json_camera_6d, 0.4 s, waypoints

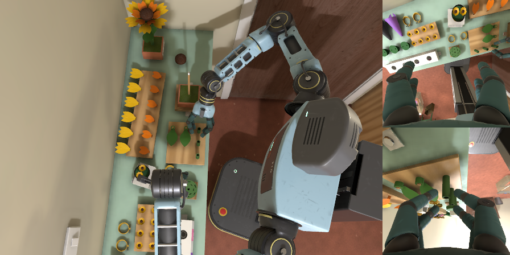R 29 12 1277, -21 82 54, 95 30 -9, 28, tips 19 -22 132, 19 22 131, -19 22 131, -19 -22 131. L -55 194 932, 0 30 95, 33 -90 28, 112, tips 19 66 131, 19 -66 131, -19 -66 131, -19 66 131. Base. Camera 1284, 0 -30 -95
{"right": {"position": [0.029, 0.012, 1.277], "rotation": [0.231, -0.494, 0.838, 0.951, 0.297, -0.087], "gripper": 0.028, "thumb": [0.019, -0.022, 0.132], "index": [0.019, 0.022, 0.131], "middle": [-0.019, 0.022, 0.131], "ring": [-0.019, -0.022, 0.131]}, "left": {"position": [-0.055, 0.194, 0.932], "rotation": [-0.944, -0.314, 0.097, 0.329, -0.901, 0.282], "gripper": 0.112, "thumb": [0.019, 0.066, 0.131], "index": [0.019, -0.066, 0.131], "middle": [-0.019, -0.066, 0.131], "ring": [-0.019, 0.066, 0.131]}, "base": [0.000, 0.000, 0.000]}

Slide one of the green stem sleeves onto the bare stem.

{"right": {"position": [0.030, 0.012, 1.278], "rotation": [0.232, -0.495, 0.838, 0.950, 0.299, -0.086], "gripper": 0.017, "thumb": [0.019, -0.016, 0.132], "index": [0.019, 0.012, 0.131], "middle": [-0.019, 0.012, 0.131], "ring": [-0.019, -0.012, 0.131]}, "left": {"position": [-0.055, 0.194, 0.932], "rotation": [-0.944, -0.315, 0.096, 0.329, -0.901, 0.282], "gripper": 0.112, "thumb": [0.019, 0.066, 0.131], "index": [0.019, -0.066, 0.131], "middle": [-0.019, -0.066, 0.131], "ring": [-0.019, 0.066, 0.131]}, "base": [0.000, 0.000, 0.000]}
